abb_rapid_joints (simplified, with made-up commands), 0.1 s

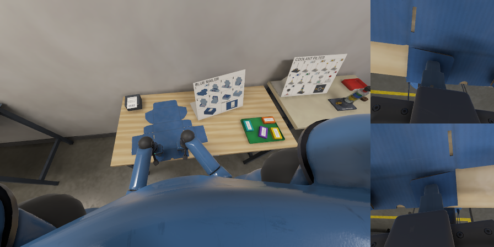R joints -27 -7 103 7 -92 27, 360 -42 26, 0 14 -99, 1 -99 -14, 0. L joints -14 -11 107 8 -94 14, 360 118 26, 0 -14 -99, 0 -99 14, 0. Torso joints 752. Base. Head -10 60. Camera 96 -12 861, 49 -9 -87, -18 -98 0
T_ROB_R: MoveAbsJ [-27.2,-6.8,102.7,6.9,-92.1,27.4], v10, fine, tool0;
T_ROB_R: g_MoveTo 0.0;
T_ROB_L: MoveAbsJ [-13.6,-10.9,106.6,7.6,-93.8,14.3], v10, fine, tool0;
T_ROB_L: g_MoveTo 0.0;
Set_torso [751.8];
Set_base [0.0,0.0,0.0];
Set_head [-10.3,60.2];

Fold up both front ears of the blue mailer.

T_ROB_R: MoveAbsJ [-27.3,-6.5,101.5,7.1,-91.4,27.4], v50, fine, tool0;
T_ROB_R: g_MoveTo 0.2;
T_ROB_L: MoveAbsJ [-13.8,-11.0,105.7,7.6,-92.7,14.4], v40, fine, tool0;
T_ROB_L: g_MoveTo 0.1;
Set_base [0.1,0.0,0.0];
Set_head [-10.2,60.2];
